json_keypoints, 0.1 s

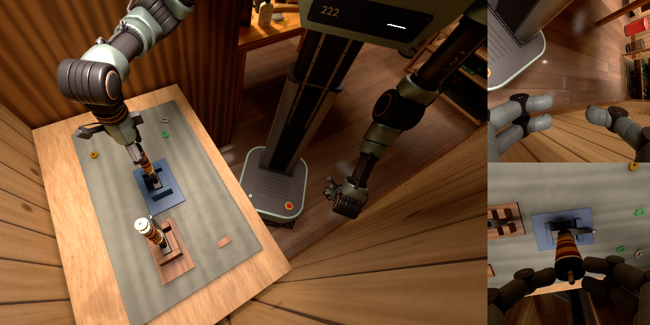R 410 -450 1021, -7 -3 -100, -76 -65 7, 26, tips 0 -22 130, 12 22 131, -12 20 131. L 175 218 704, -70 18 -69, -50 56 66, 33, tips 0 26 130, 12 -24 130, -12 -25 130. Base. Camera 665 -149 1547, -49 -4 -87, -24 97 9
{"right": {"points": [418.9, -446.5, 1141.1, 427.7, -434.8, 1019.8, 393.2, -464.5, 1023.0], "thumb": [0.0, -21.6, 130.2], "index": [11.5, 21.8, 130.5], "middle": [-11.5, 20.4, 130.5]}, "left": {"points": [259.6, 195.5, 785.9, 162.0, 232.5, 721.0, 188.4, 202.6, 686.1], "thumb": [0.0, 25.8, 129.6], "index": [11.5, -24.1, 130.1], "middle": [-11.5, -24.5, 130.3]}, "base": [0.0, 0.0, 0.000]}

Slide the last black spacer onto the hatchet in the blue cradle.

{"right": {"points": [418.8, -446.3, 1141.1, 421.8, -439.5, 1020.3, 398.7, -459.5, 1022.5], "thumb": [0.0, -20.6, 129.2], "index": [11.5, 20.8, 130.5], "middle": [-11.5, 19.4, 130.5]}, "left": {"points": [259.4, 195.6, 786.0, 161.8, 232.5, 721.0, 188.1, 202.7, 686.2], "thumb": [0.0, 26.5, 129.6], "index": [11.5, -24.2, 130.0], "middle": [-11.5, -23.9, 130.1]}}
